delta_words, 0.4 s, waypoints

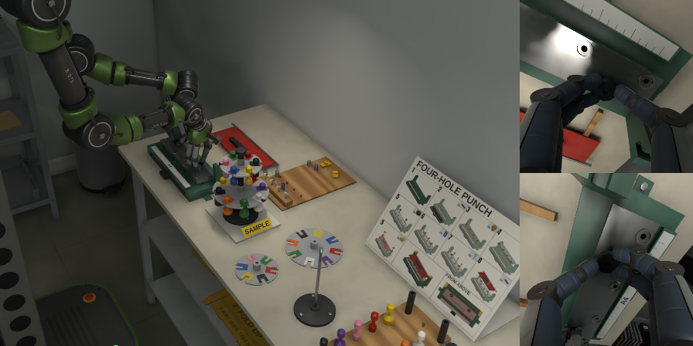R -169 1163 1664, -4 100 -5, -51 -7 -86, 13, tips 0 -16 144, 12 15 145, -12 13 146. L -256 1163 1799, 4 100 -4, -80 6 59, 14, tips 0 17 144, 12 -14 146, -12 -14 145. Base. Camera 2038, 1 58 81, 100 -2 0

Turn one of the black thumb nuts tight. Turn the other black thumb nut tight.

R right 1 up 1 ccw 1 close 13t500520491i500483493m500483492 L right 1 up 1 ccw 1 close 13t500480491i500517492m500517493 B500500500
